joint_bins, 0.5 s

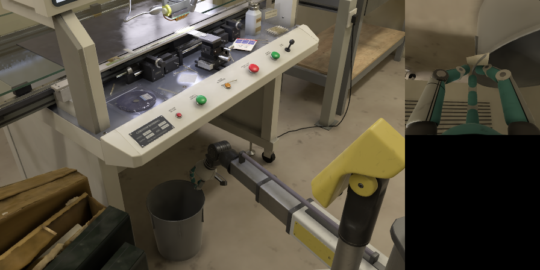R joints -31 133 131 11 -64 -85, 724 453 281, 29 37 -88, -43 87 22, 13, tips 0 -14 147, 12 8 147, -13 8 147. Torso joints 18. Camera -555 480 1432, 82 -4 -58, -6 -100 -3

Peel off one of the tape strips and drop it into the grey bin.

128 127 127 128 128 128 31 128 125 128 131 128 128 127 129 128 128
